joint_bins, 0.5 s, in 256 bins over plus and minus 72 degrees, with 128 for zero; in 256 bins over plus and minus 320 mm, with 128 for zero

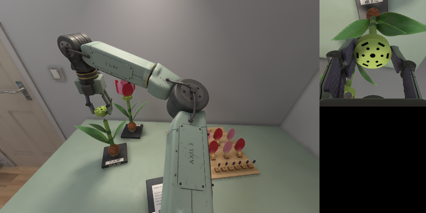R joints 2 117 -73 84 -70 106 67, 601 367 314, 12 3 -99, -36 93 -1, 57. Torso joints 619. Base. Head 14 31. Camera 243 21 591, 83 21 -52, 24 -97 0

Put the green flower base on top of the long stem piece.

130 126 128 133 127 124 130 110 128 128 128 128 128 128
